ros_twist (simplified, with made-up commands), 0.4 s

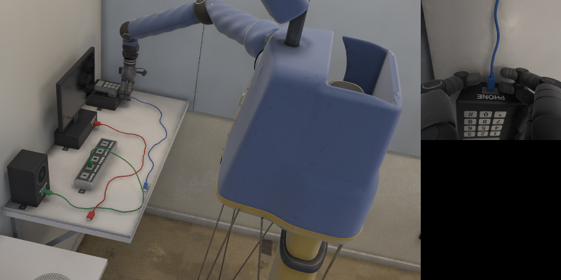R 804 -749 31, -1 9 -100, -16 98 9, 33, tips 0 -29 160, 15 26 160, -15 27 160. Base. Camera 26 1228 1289, 14 -81 -57, -96 -25 13

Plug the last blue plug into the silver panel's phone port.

twist: {linear: {x: -0.018, y: -0.001, z: 0.056}, angular: {x: 0.00, y: 0.00, z: 0.00}}
gripper: {position: 0.032}
thumb: {thumb_x: 0.000, thumb_y: 0.003, thumb_z: -0.001}
index: {index_x: 0.000, index_y: 0.000, index_z: 0.000}
middle: {middle_x: 0.000, middle_y: -0.005, middle_z: 0.002}
cmd_vel: {linear: {x: 0.000, y: 0.000}, angular: {z: 0.000}}
